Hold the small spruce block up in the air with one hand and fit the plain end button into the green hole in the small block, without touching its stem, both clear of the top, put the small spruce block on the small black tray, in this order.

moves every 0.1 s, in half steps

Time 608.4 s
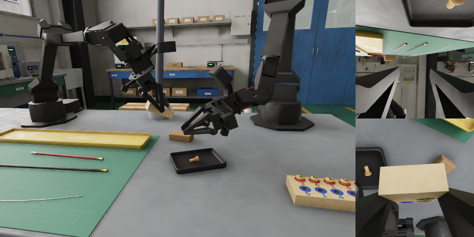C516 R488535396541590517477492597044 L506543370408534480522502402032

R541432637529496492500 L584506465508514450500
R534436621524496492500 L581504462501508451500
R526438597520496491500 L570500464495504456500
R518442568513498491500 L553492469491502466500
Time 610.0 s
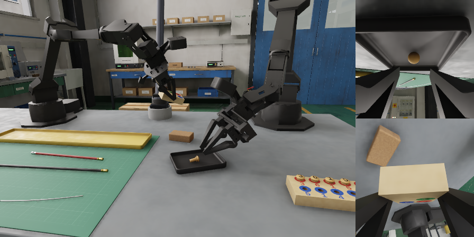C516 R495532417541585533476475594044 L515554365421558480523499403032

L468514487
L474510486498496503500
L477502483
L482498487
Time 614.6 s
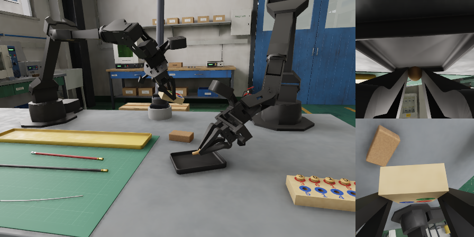C516 R494532417540585533476475594044 L514554367420556480519491402014

L490422541432558492500
L485422550418568491500
L484424556411574491500
L485428557407574493500
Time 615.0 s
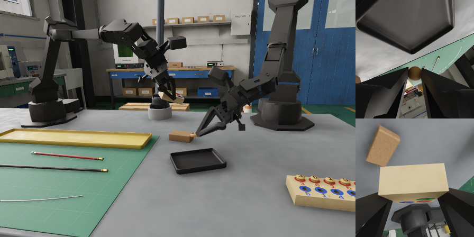C516 R494532417541585533476475594044 L512544374417554487481450416013

L489430559406574495500
L491432558406574495500
L493432560405574497500
L492434561404574498500
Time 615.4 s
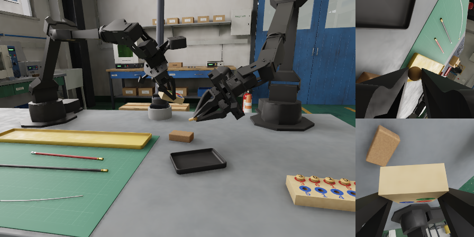C516 R494532417541585533476475594044 L511536383415552495452419467013

L492436561405574501500
L493438560406572502500
L495438561405572504500
L496438559404572506500
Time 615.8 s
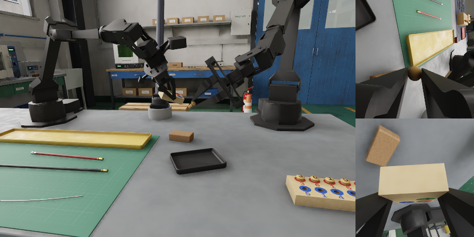C516 R494532417541585533476475594044 L510530391414551502451417525013

L494436558403572507500
L492434557402570509500
L493436555401570511500
L495436553403570512500
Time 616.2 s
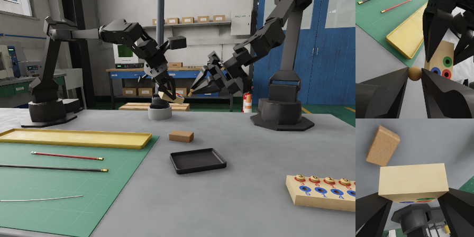C516 R494532417541585533476475594044 L510521401415552510480451585013

L496438552404572513500
L495436549406570514500
L490440546410566514500
L483444541419558515500
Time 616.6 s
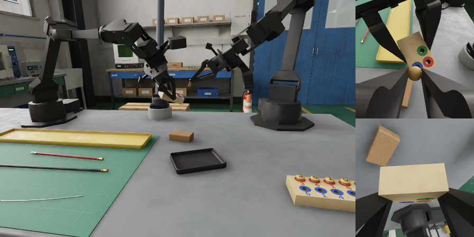C516 R494532417541585533476475594044 L509515409417553516519499598013

L473458535439544511500
L467470526459530509500
L466476516
L472480506
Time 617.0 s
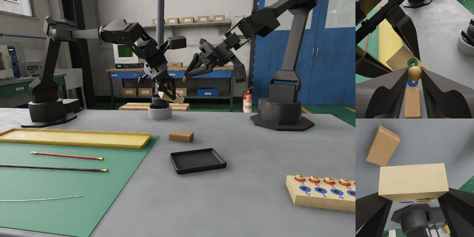C516 R494532417541585533476475594044 L505512414418554519535521592013

L479486499
hold
hold
hold
L492484495498504503500
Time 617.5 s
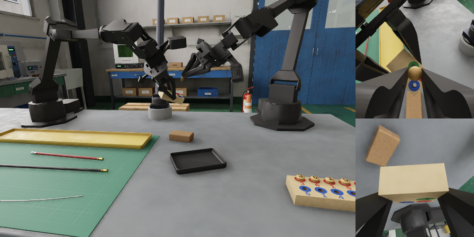C516 R494532417541585533476475594044 L504512414418554518535521591013

L488482490501508503500
L481480488502512504500
L476482485504512505500
L477494492
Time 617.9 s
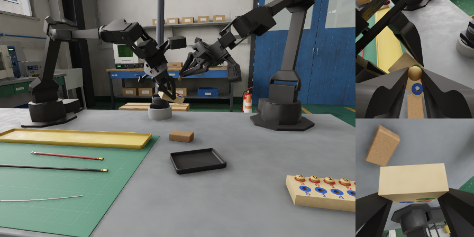C516 R494532417541585533476475594044 L502512413419554523539520590013

L478506500
L482510505500498504500
L484510506
hold
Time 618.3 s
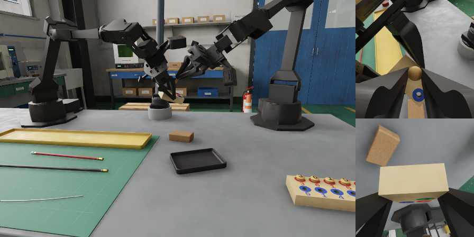C516 R494532417541585533476475594044 L499514414419553524540520589013

hold
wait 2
L496500500
L493504500501498503500
L492510502501496503500
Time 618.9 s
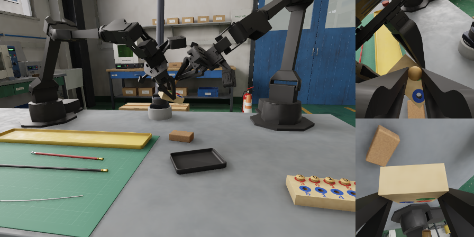C516 R494532417541585533476475594044 L499515413418553524539520590013

L489516502501494503500
L491516504499494502500
L492512502
hold
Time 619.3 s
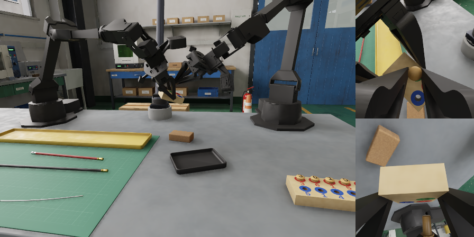C516 R494532417541585533476475594044 L498518414418552522537521591013

hold
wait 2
L497498501
L494502501501498503500
L494506501500496504500
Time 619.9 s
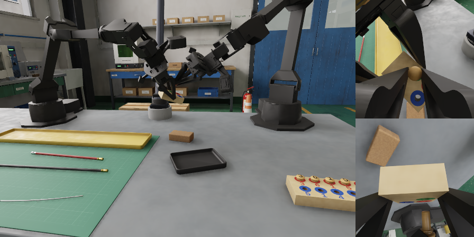C516 R494532417541585533476475594044 L498518414417552521537521591013

L493510503498496503500
L492510502498494503500
L491510504
L492508502498496503500
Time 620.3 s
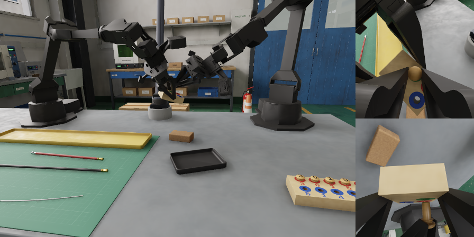C516 R494532417541585533476475594044 L497521414416551519534522591013

L494506501
hold
L496502502501498503500
hold
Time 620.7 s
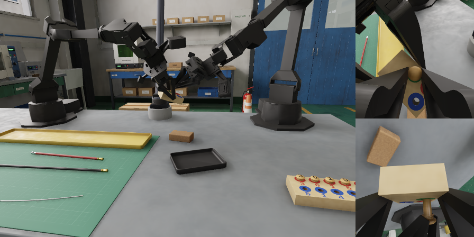C516 R494532417540585533476475594044 L496521414415550517533523592013

hold
L499488502499500502500
L501474498498502503500
L507462497499504502500
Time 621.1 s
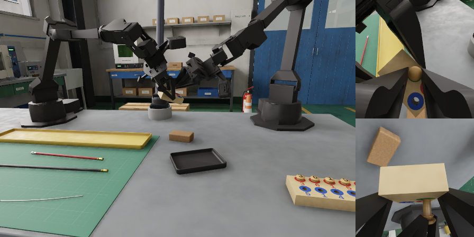C516 R494532417540585533476475594044 L497521414415550517532522592013

L511446493497508501500
L515436488497510501500
L517438487497512501500
L511460493498508499500
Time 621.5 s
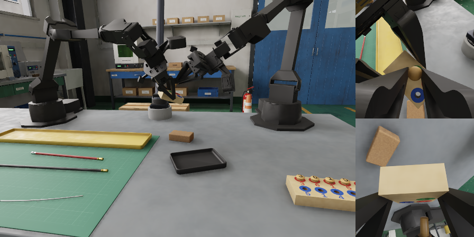C516 R494532417540585534476474594044 L498517413417552521536520591013

L502482501
L492496505
L489498507498500503500
L490500505498498503500
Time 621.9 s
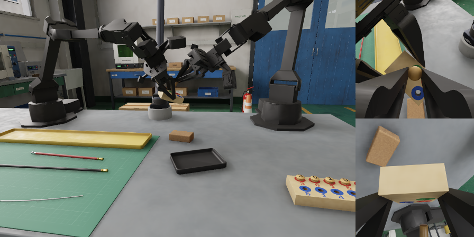C516 R494532417540585534476474594044 L499516413419553523539520590013

hold
hold
hold
hold
L496498500500498500500
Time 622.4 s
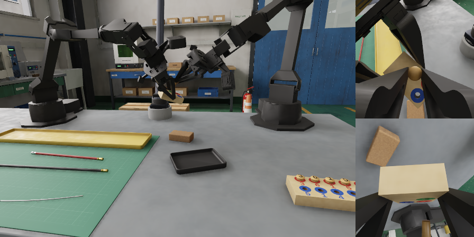C516 R494532417540585534476474594044 L499517414418553523538520590013

L496502500498496499500
L493504500497494498500
L493506500495494497500
hold
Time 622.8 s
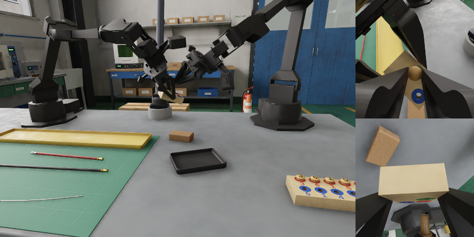C516 R494532417540585534476474594044 L498518414419555520536521591013

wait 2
L499496502
hold
L498498503
L498500503
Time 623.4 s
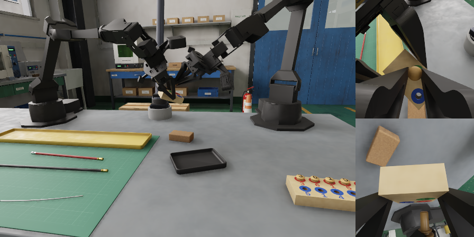C516 R494532417540585534476474594044 L498518414419555519536521591013

L495506504499498502500
L494508506499496502500
L492512505
L492512505499496502500
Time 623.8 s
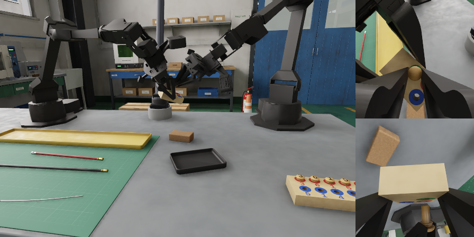C516 R494531417540585534476474594044 L497520414419555518534521591013

L492510502
L493506503499496502500
L494502501
L494500501501498503500
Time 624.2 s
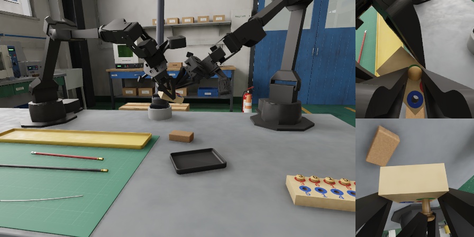C516 R494531417540585534476474594044 L497522415418555516533522592013

hold
hold
hold
L497496498500500500500
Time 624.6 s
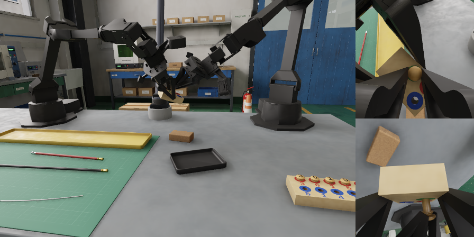C516 R494531417540585533476474594044 L496522415418555516532522592013

L496492495502502497500
L493492496506504494500
L493492496507508493500
L494492494508508491500
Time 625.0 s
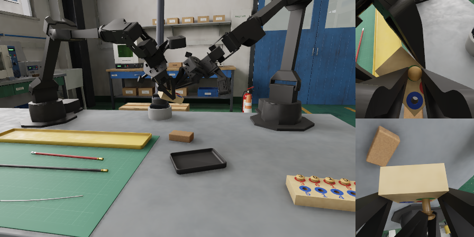C516 R494531417540585533476474594044 L496522415419556518534519592013

L496494495506508490500
L495496497505506492500
L493500500504506493500
L493506500
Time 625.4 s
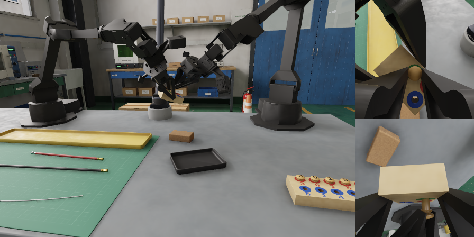C516 R494532417540585533476475594044 L495522415424560524538512592013

L493510500
hold
L497506501
hold
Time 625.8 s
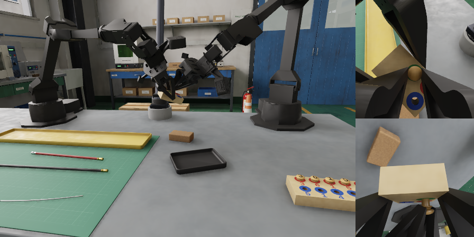C516 R494532417540585533476475594044 L495523415424560525539511591013

hold
L497500501
L499496502500500500510
L499494502
hold
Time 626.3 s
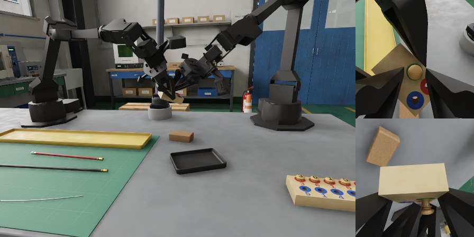C516 R494532417540585533476474594044 L495523415425561526539510591023

hold
L497488501498500503500
L499476497497500505500
L503462495496500507500
L506452494
L509446494
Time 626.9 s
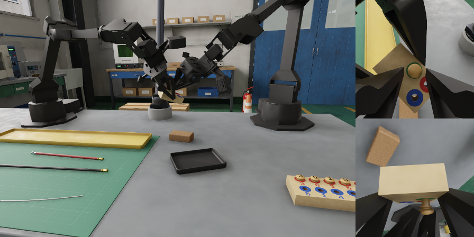C516 R494532417540585534476474594044 L496522415425561526539510591023

L505452496
hold
L499468497
hold
hold
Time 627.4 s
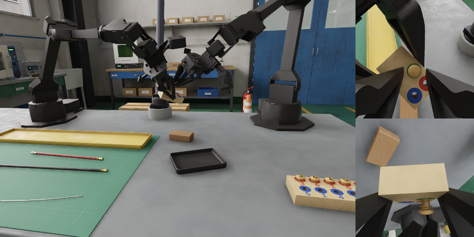C516 R494531417540585534476474594044 L497520415425561526539510591023

L498472496496500507484
hold
hold
hold
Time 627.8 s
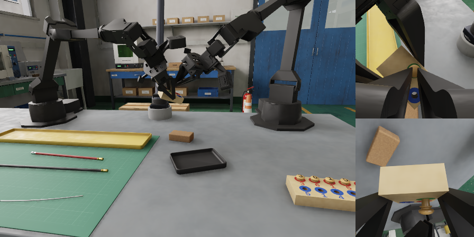C516 R494531417540585534476474594044 L497520415425561526539510591005

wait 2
L495478497497500505500
L489488498498500503500
R506456506 L486496500
R506454506496500491500 L483502504499500502500
R509446508496500488500 L484510506498500499500
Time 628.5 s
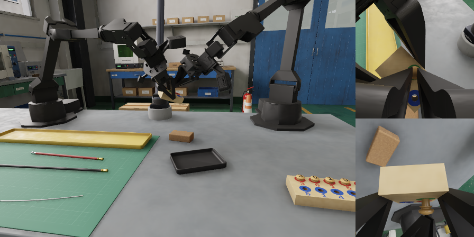C516 R494531417540585534476474594044 L496521415425561526539510591005

R512436510498498485500 L492516509499502497500
R516426512497500482500 L497522512500504496500
R519414515497500479500 L500524514499506494500
R521408516498500477500 L502524515500506493500
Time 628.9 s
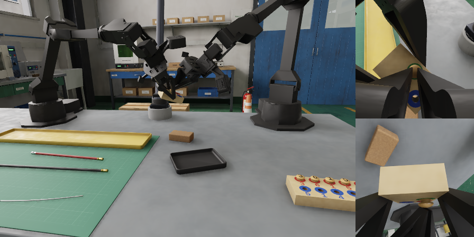C516 R494531418541585534476474593044 L495522415425562526540510591005

R519408515 L500520514
L500512512500504496500
R519412512 L497500508498502499500
R515422510495500482500 L497488505498502503500
R510436506494500487500 L496476502498500506500
R505448503494500491500 L496470500497500508500
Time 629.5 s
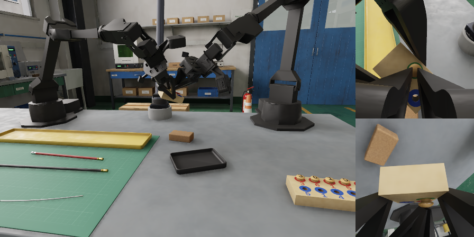C516 R494531418541584535475474593044 L496522415426562525540510591005

R502456501495500492500 L497464498
R500460500494500494500 L498462496
L498462496
hold
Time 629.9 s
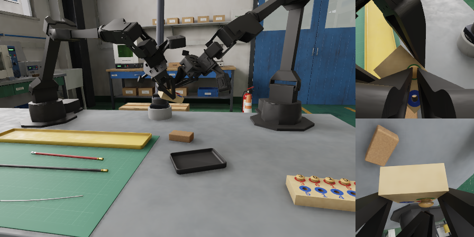C516 R494531418541585534476474593044 L496521415425561526540509591005

hold
hold
L500470496
R502460501 L508468495497500505500
R504466498 L520462494498498503500
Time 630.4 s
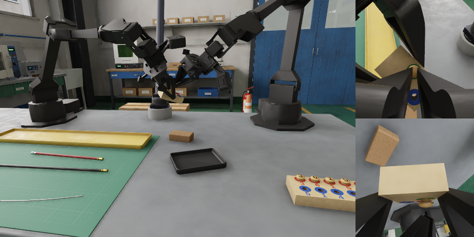C516 R494531417541585534476474593044 L496520415425561526540509591005

R506472490496502491500 L535456496497498501540
R513478475496506488500 L557450503496496500540
R521486456495510482500 L580446513493494500540
R529496428493516474500 L599450523489490498540
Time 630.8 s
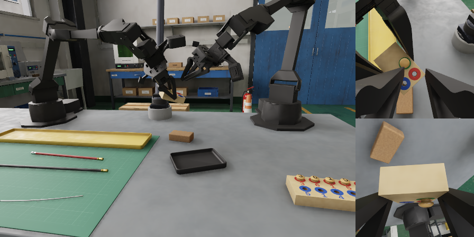C516 R496532415545584532477476594044 L506514415426563523537510592027

R537506405492520469500 L613456531487488499540
R543510387489524465500 L621464537482484498535
R546514380488526464500 L625468539479482499500
R545512377484526462500 L618476537477478499500
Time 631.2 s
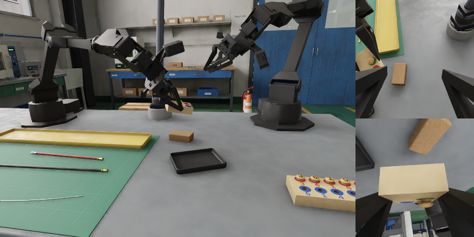C516 R501537398561576522485484598044 L525509421425565511529517594063

R545512377481526462500 L606484534477478502500
R542510375480528464500 L583490526480482502500
R538512377482528465500 L559496519485486502500
R529514391483524468500 L534498510490492501500
